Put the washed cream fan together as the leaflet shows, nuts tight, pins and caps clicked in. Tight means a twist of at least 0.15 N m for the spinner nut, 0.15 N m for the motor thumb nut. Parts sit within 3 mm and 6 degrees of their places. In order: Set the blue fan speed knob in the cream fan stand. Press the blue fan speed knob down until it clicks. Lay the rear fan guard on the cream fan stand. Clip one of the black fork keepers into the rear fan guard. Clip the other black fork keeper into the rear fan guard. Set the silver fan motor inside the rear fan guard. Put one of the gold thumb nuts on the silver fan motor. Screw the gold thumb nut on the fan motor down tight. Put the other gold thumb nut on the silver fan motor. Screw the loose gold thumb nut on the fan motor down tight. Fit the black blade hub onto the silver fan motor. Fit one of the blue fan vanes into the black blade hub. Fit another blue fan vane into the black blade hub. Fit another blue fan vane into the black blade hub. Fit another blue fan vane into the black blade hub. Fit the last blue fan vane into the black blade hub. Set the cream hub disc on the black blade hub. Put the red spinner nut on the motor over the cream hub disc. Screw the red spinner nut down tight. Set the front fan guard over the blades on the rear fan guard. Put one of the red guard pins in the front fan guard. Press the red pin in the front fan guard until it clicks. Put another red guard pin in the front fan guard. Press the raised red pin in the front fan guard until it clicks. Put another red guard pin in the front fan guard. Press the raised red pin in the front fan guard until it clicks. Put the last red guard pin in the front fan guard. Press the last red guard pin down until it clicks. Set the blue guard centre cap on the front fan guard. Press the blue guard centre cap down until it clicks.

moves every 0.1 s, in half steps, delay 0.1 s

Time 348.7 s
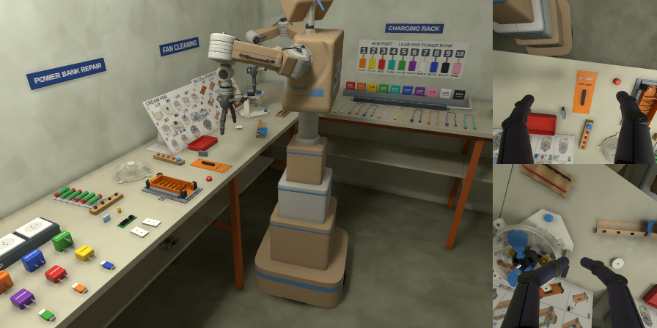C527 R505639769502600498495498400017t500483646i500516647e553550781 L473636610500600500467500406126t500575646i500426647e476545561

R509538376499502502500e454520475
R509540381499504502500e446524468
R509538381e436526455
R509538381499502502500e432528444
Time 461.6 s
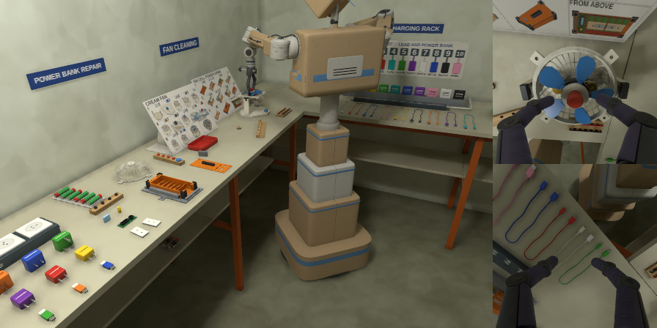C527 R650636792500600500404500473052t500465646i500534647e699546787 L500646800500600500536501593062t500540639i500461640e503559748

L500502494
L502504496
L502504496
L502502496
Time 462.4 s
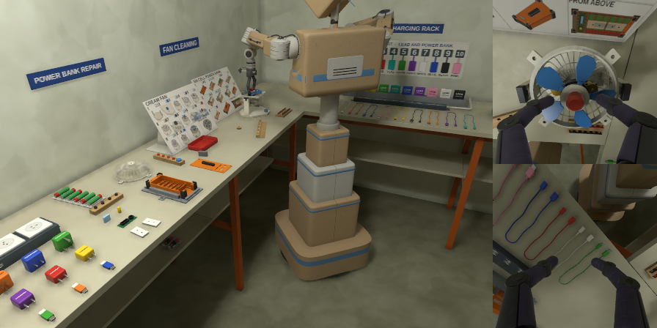C527 R650636792500600500404500473052t500465646i500534647e699546787 L500647800500600501536500593062t500540639i500461640e502560747

hold
hold
hold
L500500494
L500502494
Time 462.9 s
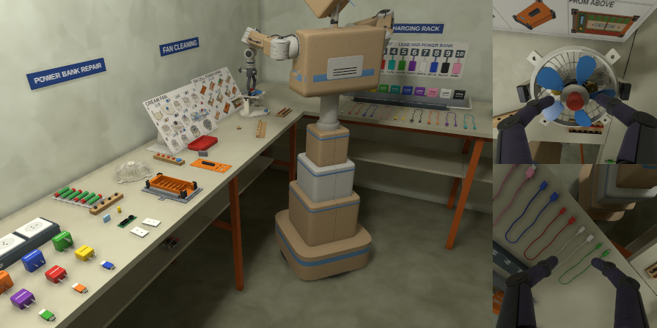C527 R650636792500600500404500473052t500465646i500534647e699546787 L500647800500600501536499593062t500540640i500461640e502560747

L500502494500494500500
L500500494500488500500
L500500494499486499500
L500500494499486499500t500500499
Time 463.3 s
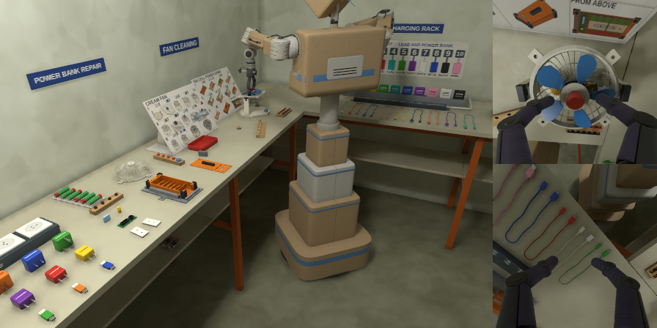C527 R650636792500600500404500473052t500465646i500534647e699546787 L500647800500600501533499594062t500540640i500461640e502560747

L500496494
L499490493499496501500t500498497i500506492
L500480494t500489492i500512491
L500474494t500489492i500512492
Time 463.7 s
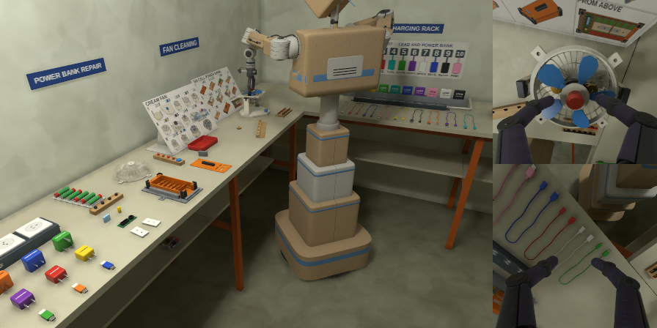C527 R650636792500600500404500473052t500465646i500534647e699546787 L500647800500600500526500597060t500539638i500462639e502560747

L500480494i500510496
Lt500496497i500502498
Li500503499
L502496496t500497499i500502500
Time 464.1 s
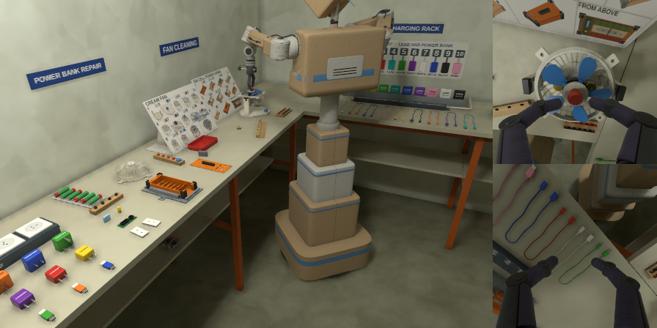C527 R650636792500600500404500473052t500465646i500534647e699546787 L500644800500600500526500597037t500528631i500474631e503558747

Lt500503502i500506499
Lt500496498i500511496
Lt500497499i500503499
L500498494t500497499i500497501
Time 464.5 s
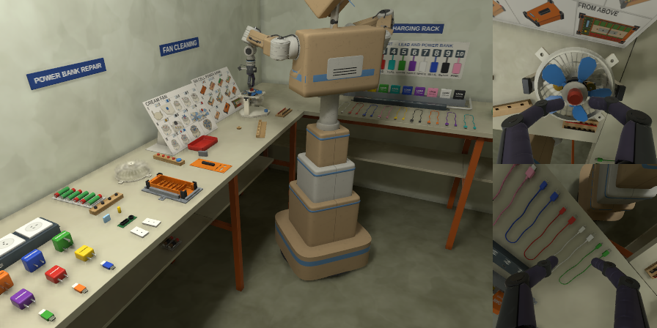C527 R650636792500600500404500473052t500465646i500534647e699546787 L500643800500600500526500597031t500527631i500479629e503558747

hold
Lt500500501
hold
hold
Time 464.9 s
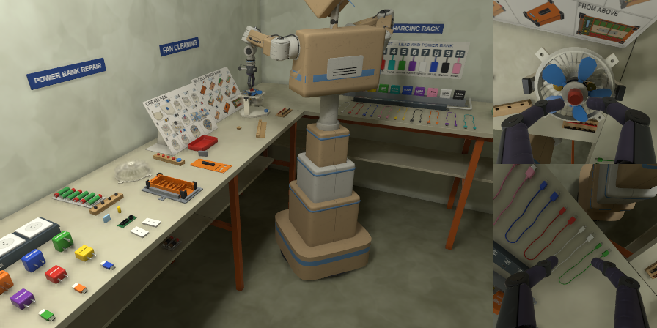C527 R650636792500600500404500473052t500465646i500534647e699546787 L500643800500600500526500597030t500524630i500477630e503558747

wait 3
L500498494500510500500
L502498493500518500500t500505500i500494500
Lt500511505i500484510
Lt500515510
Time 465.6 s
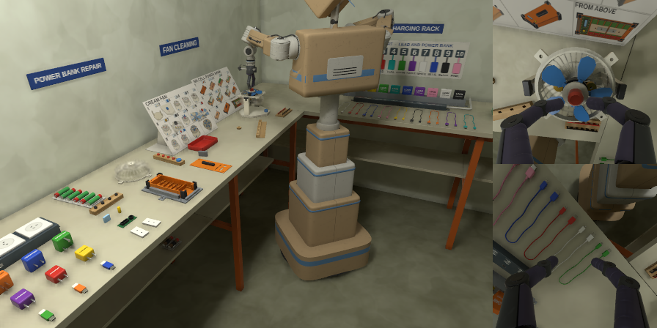C527 R650636792500600500404500473052t500465646i500534647e699546787 L500644800500600500532500595032t500525630i500476630e503558747

hold
hold
Lt500501501
Lt500501500
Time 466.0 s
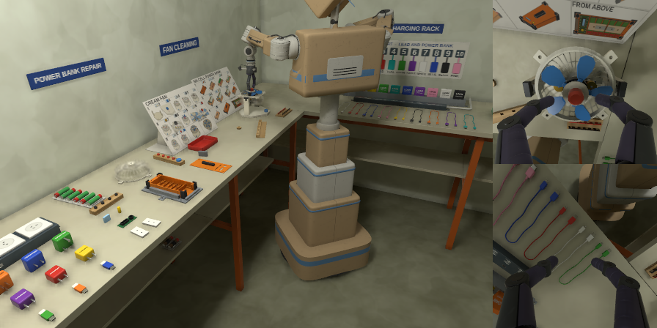C527 R650636792500600500404500473052t500465646i500534647e699546787 L500644800500600500533500594062t500539640i500461640e502558747

Lt500500499
hold
hold
hold
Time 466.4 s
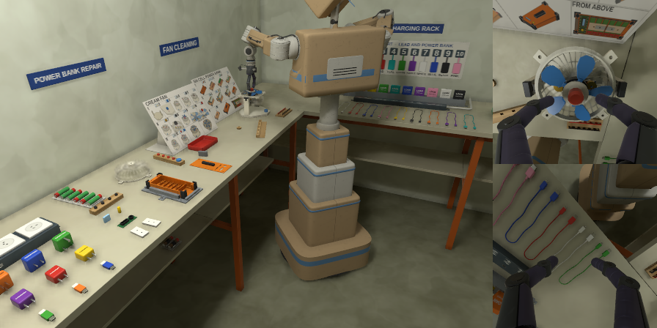C527 R650636792500600500404500473052t500465646i500534647e699546787 L500644800500600500533500594062t500539639i500461640e502558747

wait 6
L500500497
L500504497501502499500
L500504494
L500504494
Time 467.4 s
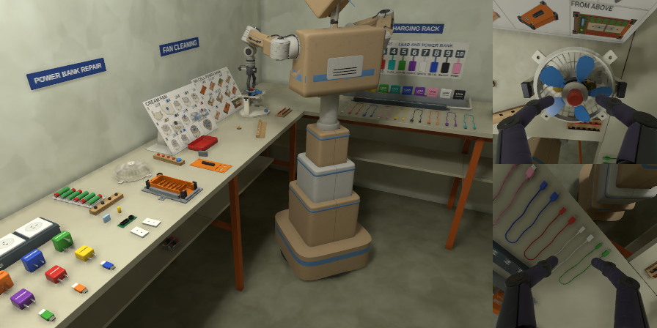C527 R650636792500600500404500473052t500465646i500534647e699546787 L500644800500600500534500594062t500539639i500461640e503558747

L502504496
L502504496
L500504494
L500504494
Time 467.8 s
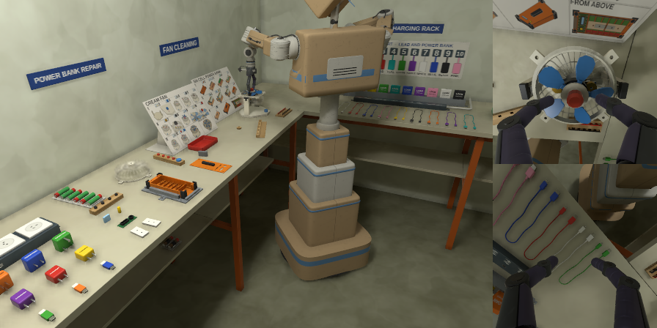C527 R650636792500600500404500473052t500465646i500534647e699546787 L500646800500600500534499594062t500539639i500461640e502559747

L500504494
L500502494
L500502494
L502504496
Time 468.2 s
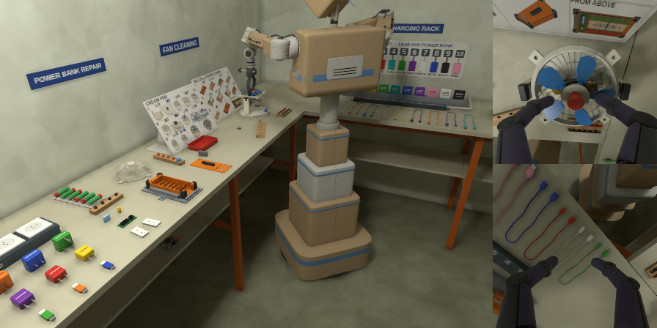C527 R650636792500600500404500473052t500465646i500534647e699546787 L500647800500600500534499594062t500539639i500461640e502559747

L502504496
L502504496
L500496494
Lt500501501
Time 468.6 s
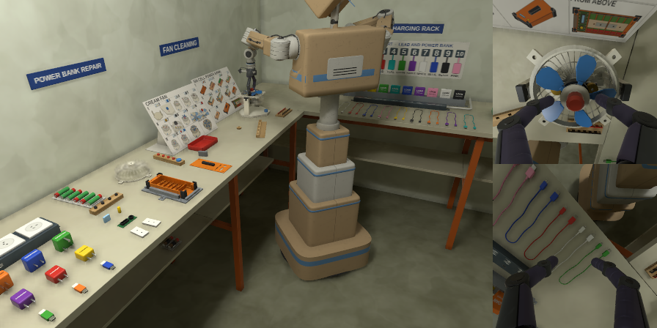C527 R650636792500600500404500473052t500465646i500534647e699546787 L500648800500600501534499594062t500539639i500461640e502560747

hold
hold
hold
hold
L502500496
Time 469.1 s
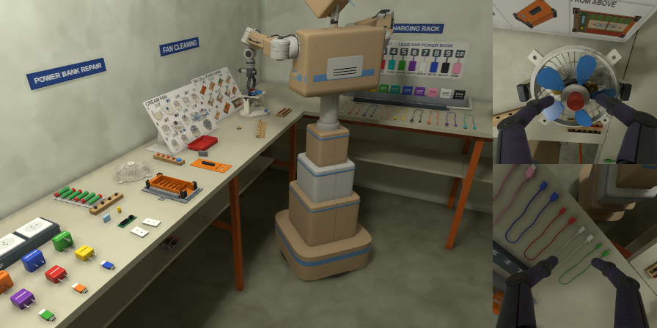C527 R650636792500600500404500473052t500465646i500534647e699546787 L500647800500600501534499594062t500540640i500461640e502560747

L502502496
L500500494500494500500
L500500494500488500500
L500500494500486500500
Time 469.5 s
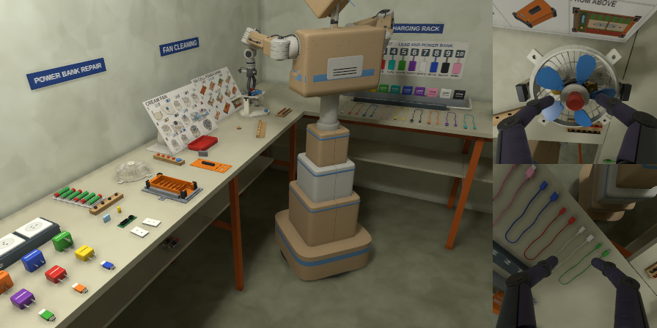C527 R650636792500600500404500473052t500465646i500534647e699546787 L500648800500600501534499594062t500539640i500461640e502560747

L500500494499486501500
L499500493499486501500
L500498494500488500500
L497496494500492500500
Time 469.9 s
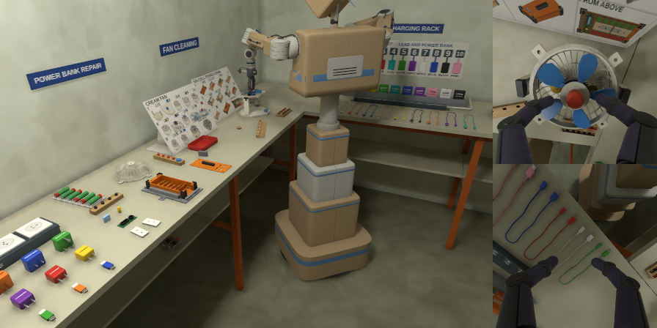C527 R650636792500600500404500473052t500465646i500534647e699546787 L500648800500600501525499597062t500540640i500461640e502561747

L497490494t500497497i500506492
L500480494t500489491i500512490
L503474494t500488491i500512492
L502478493i500510496
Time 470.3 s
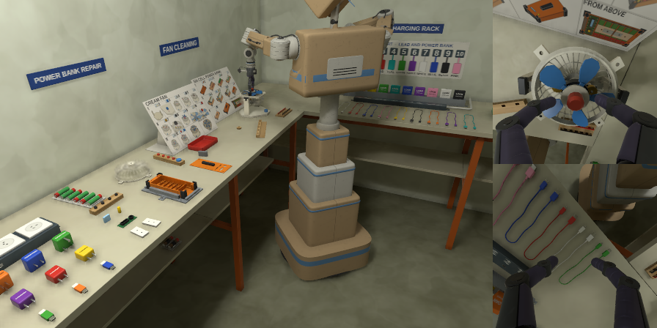C527 R650636792500600500404500473052t500465646i500534647e699546787 L500646800500600501520499598053t500536637i500467634e502560747

Li500504499
Li500504499
Lt500501503i500503499
Lt500499502i500514495
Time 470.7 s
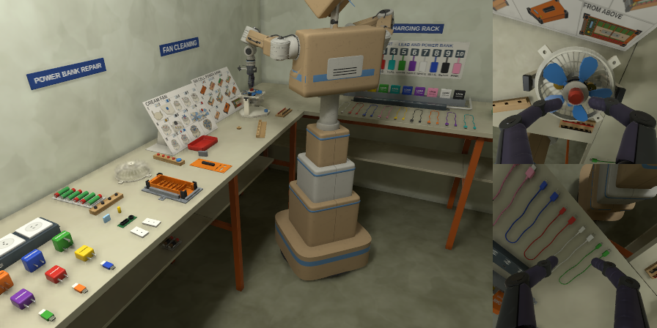C527 R650636792500600500404500473052t500465646i500534647e699546787 L500643800500600501520499598036t500527631i500475631e502558747

Lt500496499i500501500
Li500498501
hold
hold
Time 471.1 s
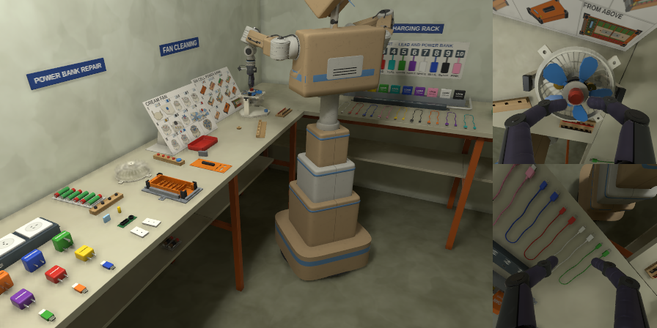C527 R650636792500600500404500473052t500465646i500534647e699546787 L500644800500600501520500598027t500526631i500482629e502558747

hold
L500502497500486500500
L500508497500474500500
L502512496500468500500
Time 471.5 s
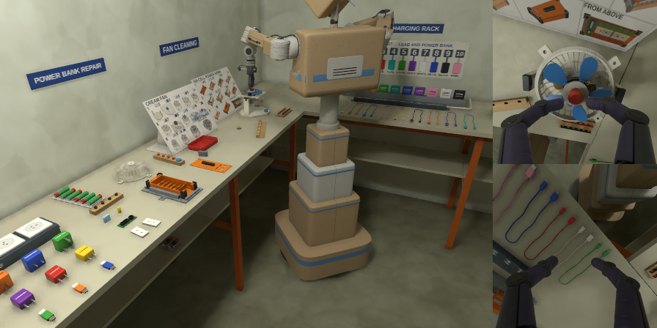C527 R650636792500600500404500473052t500465646i500534647e699546787 L500644800500600500517500599030t500524630i500477630e502558747

L502510496500468500500
L499510496499468499500
L499510496499470499500e515512511
L502506496500482500500e511506506
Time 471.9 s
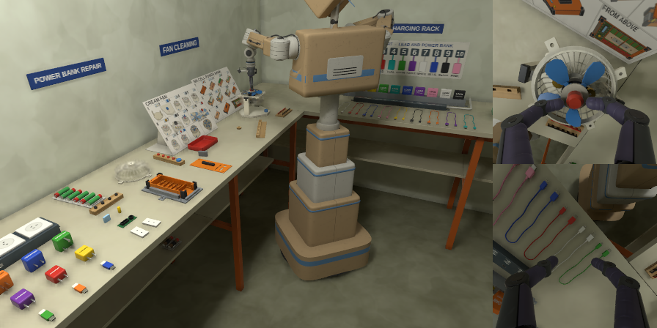C527 R650636792500600500404500473052t500465646i500534647e699546787 L500646800500600500497500600030t500524630i500477630e503561748

L502500496t500495500i500506500
Lt500489500i500511500
Lt500495500i500505500
Lt500498498i500506497
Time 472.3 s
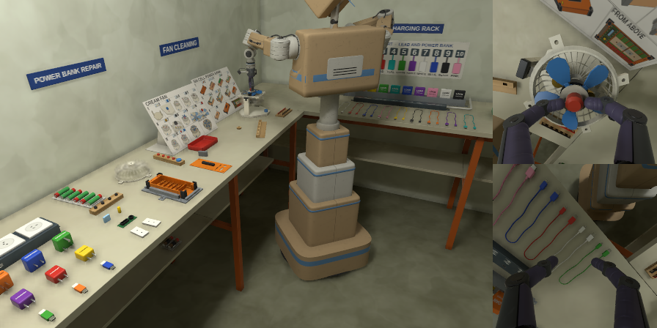C527 R650636792500600500404500473052t500465646i500534647e699546787 L500648800500600500486500599023t500520630i500480631e504562748

Lt500492493i500517488
Lt500485489i500526481
Lt500484490i500526482
Lt500482490i500528482
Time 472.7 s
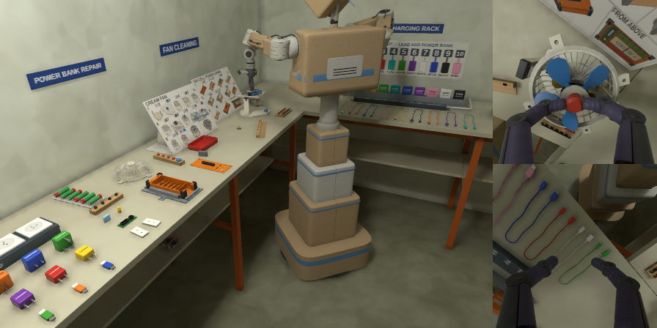C527 R650636792500600500404500473052t500465646i500534647e699546787 L500648800500600500486500599019t500518629i500482629e504562748

hold
hold
L500496494500502500500
L500496494500524500500
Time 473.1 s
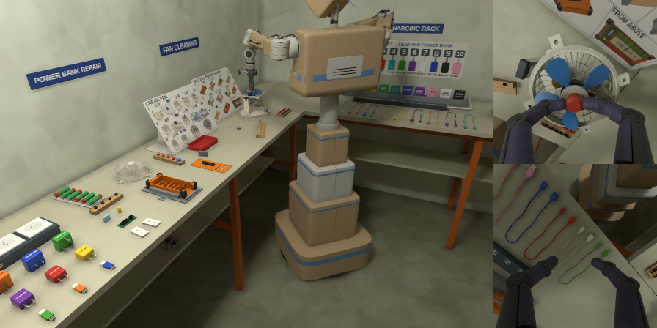C527 R650636792500600500404500473052t500465646i500534647e699546787 L500648800500600500486500599019t500517629i500482630e504562748

L500496494500548500500
L502496493500562500500
L500496494501564501500
L500496494503564500500
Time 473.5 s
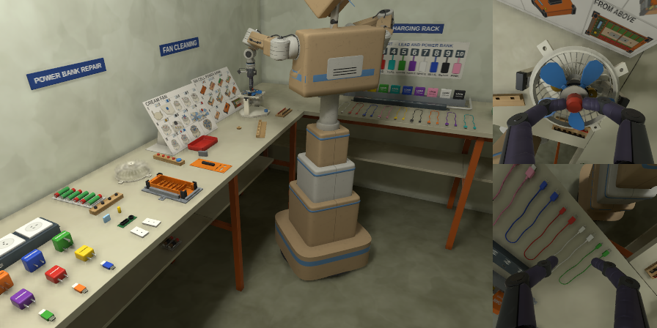C527 R650636792500600500404500473052t500465646i500534647e699546787 L500648800500600499509501600019t500517629i500482630e504561748

L502494496501566499500
L502496496500564500500
L502496496500564500500e508502506
L500496494500564500500
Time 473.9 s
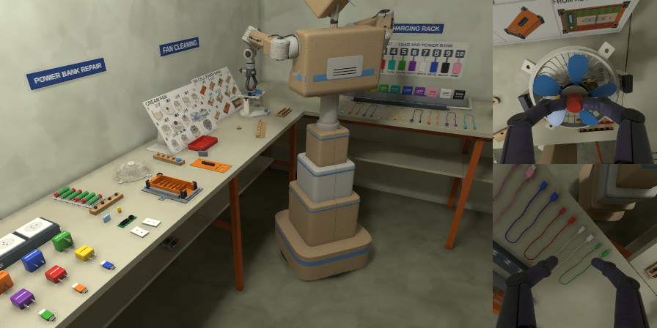C527 R650636792500600500404500473052t500465646i500534647e699546787 L500648800500600500557500582018t500518629i500482630e504558748

L500496494501560499500
L502496496501538499500
hold
hold
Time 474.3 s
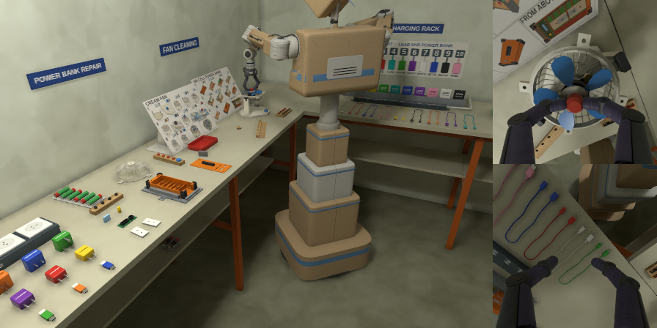C527 R650636792500600500404500473052t500465646i500534647e699546787 L500648800500600500584500554018t500518630i500483630e504557748

hold
L502496496500502500500
L500496494500504500500e507510505
L500496494501516501500e503514503
L500496494500530500500
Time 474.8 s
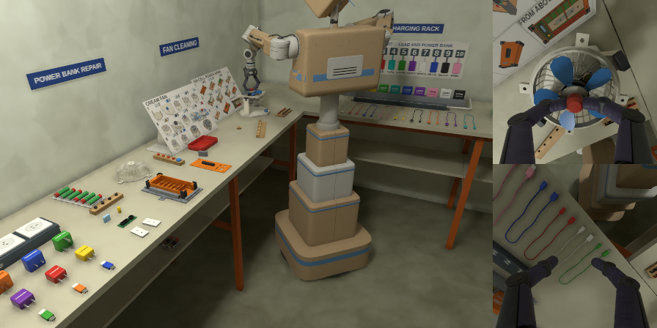C527 R650636792500600500404500473052t500465646i500534647e699546787 L500648800500600499585500553018t500518630i500483630e504558748

L502496496500538500500
L502496496501538499500
L502494496501524499500
hold
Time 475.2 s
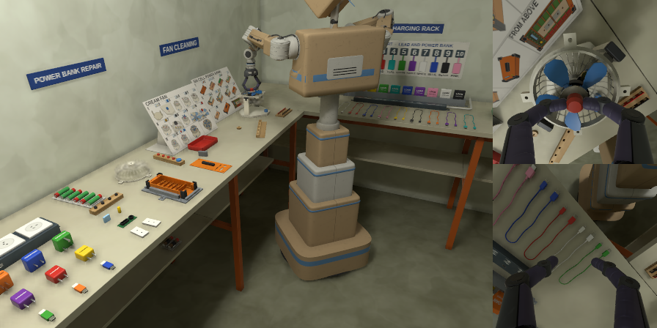C527 R650636792500600500404500473052t500465646i500534647e699546787 L500648800500600500595500532018t500518630i500483630e504558748

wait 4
L502494496
hold
hold
L503494494500512500500
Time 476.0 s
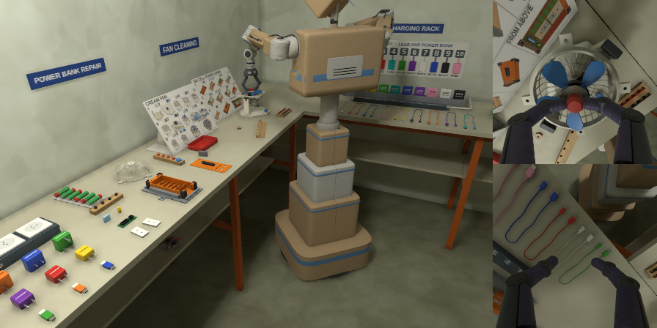C527 R650636792500600500404500473052t500465646i500534647e699546787 L500648800500600500596500529018t500518630i500483630e504558748

L503494494500522500500
L502494496500526500500
L502494496501524499500
hold
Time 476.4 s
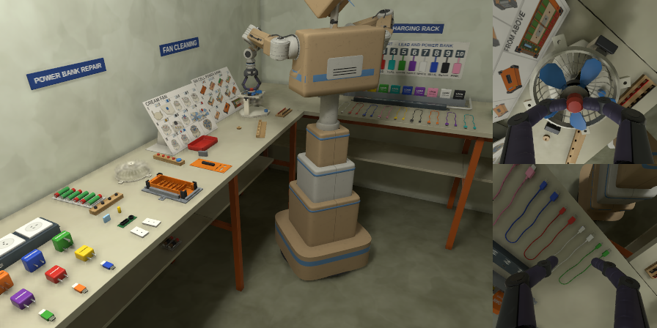C527 R650636792500600500404500473052t500465646i500534647e699546787 L500648800500600499599500515018t500518630i500483630e504557748

L500494494500506500500
hold
hold
hold
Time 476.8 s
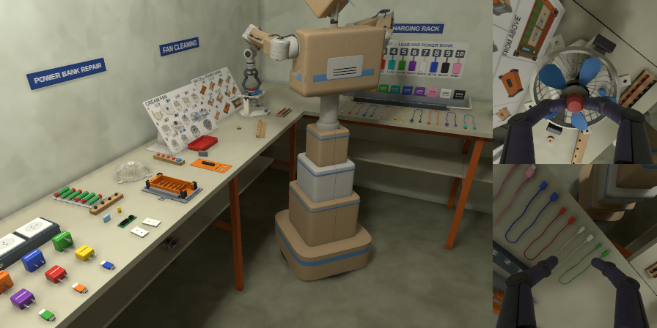C527 R650636792500600500404500473052t500465646i500534647e699546787 L500648800500600499599500511018t500518630i500483630e504557748

hold
hold
hold
L499492496
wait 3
L500494494501516501500
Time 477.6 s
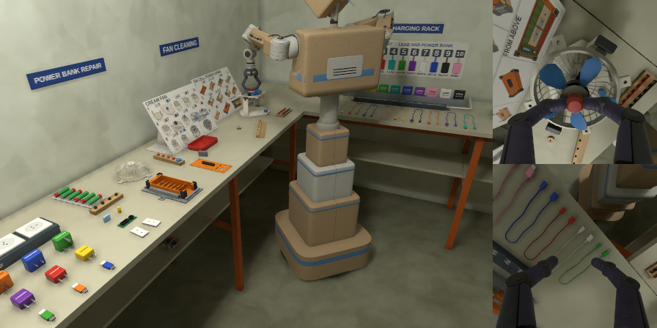C527 R650636792500600500404500473052t500465646i500534647e699546787 L500648800500600499599500511018t500518630i500483630e504557748

L500494494501532501500
L500494494500538500500
L502494496501538499500
L502494496501526499500
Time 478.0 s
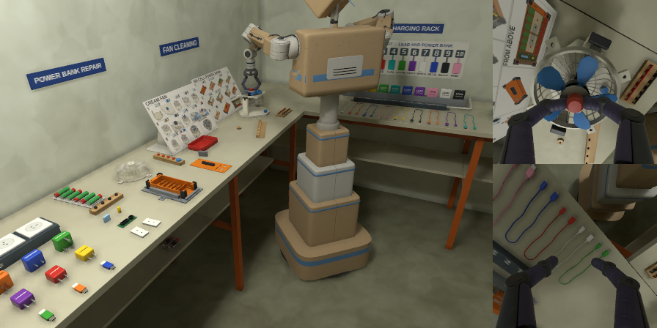C527 R650636792500600500404500473052t500465646i500534647e699546787 L500648800500600500600500498018t500518630i500483630e504555748

hold
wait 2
Lt500490494i500517491
L502492496t500499500i500502500
Lt500502500i500498500
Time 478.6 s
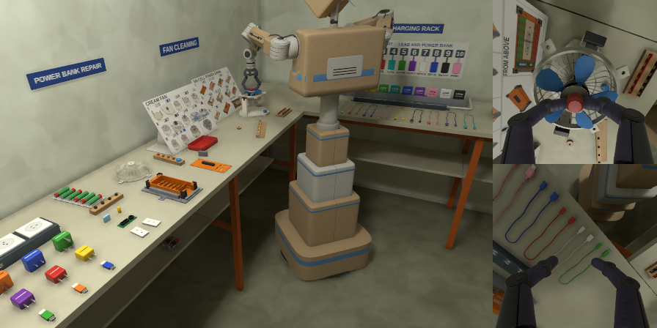C527 R650636792500600500404500473052t500465646i500534647e699546787 L500648800500600500599500483018t500518630i500483630e504555747

Lt500504500i500496500
Lt500508499i500493499
L500496494t500508499i500493499
Lt500505500i500495500
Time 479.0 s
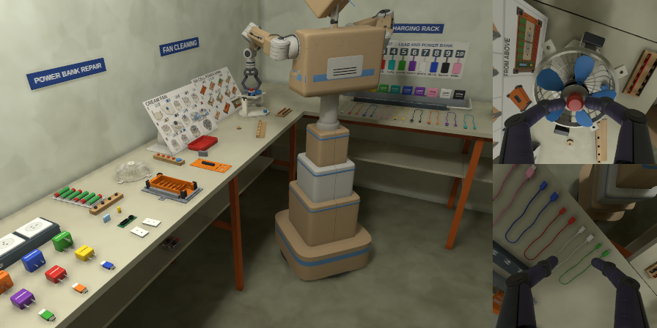C527 R650636792500600500404500473052t500465646i500534647e699546787 L500647800500600500599500483027t500522630i500479631e504554747

Lt500501500i500498500
Lt500499500
hold
Lt500499500
hold
L497486494500498500500t500503500i500497500
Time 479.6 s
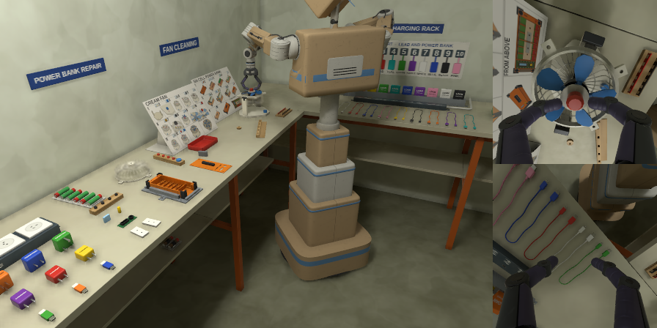C527 R650636792500600500404500473052t500465646i500534647e699546787 L500647800500600500599500483035t500526630i500474631e503554747

L492462488500492500500
L478452474500478500500i500497500
L453464448500456500500
L432482429499440499500
